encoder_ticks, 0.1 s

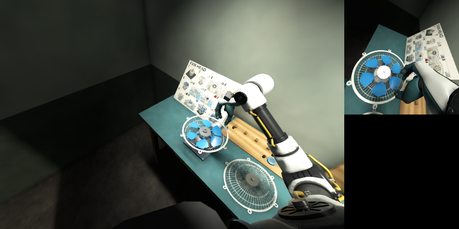R joints 15 47 116 54 -97 17, 435 -368 218, -23 7 -97, 97 12 -22, 34, tips 15 23 124, 24 71 125, 6 72 125, -10 40 66, -21 39 60. Torso joints 430. Base. Head -15 46. Camera 75 -27 708, 67 -18 -72, -26 -97 0
2218,2586,3371,2662,949,2242,34,15,23,124,24,71,125,6,72,125,-10,40,66,-21,39,60,430,0,0,2048,1877,2571

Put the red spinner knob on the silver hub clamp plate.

2209,2596,3382,2668,956,2251,34,15,23,124,24,71,125,7,72,125,-10,40,66,-21,39,60,430,-14,5,2003,1878,2571
